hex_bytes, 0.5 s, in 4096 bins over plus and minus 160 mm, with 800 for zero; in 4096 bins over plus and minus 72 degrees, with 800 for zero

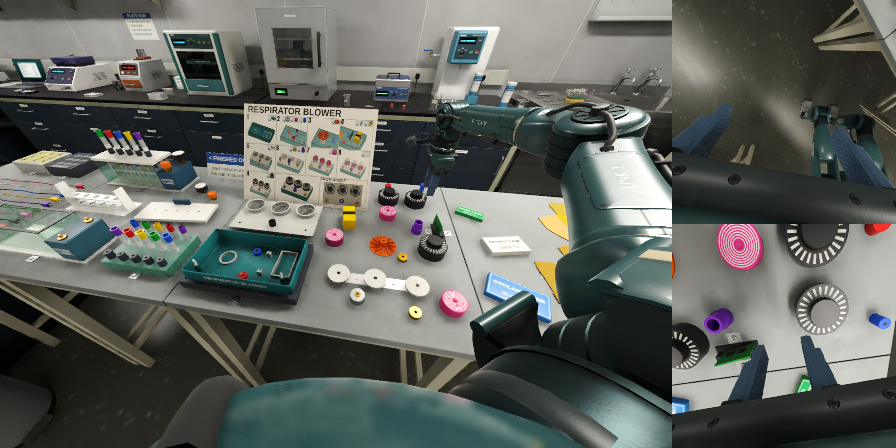R 288 373 596, -1 100 0, 11 0 99, 38. L -531 210 41, 0 100 0, 90 0 43, 110. Base. Head -26 41. Camera 475, 0 66 75, 100 0 0

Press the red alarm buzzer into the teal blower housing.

74B8A58627FC7F5916A85800800800800800800000800800800800800
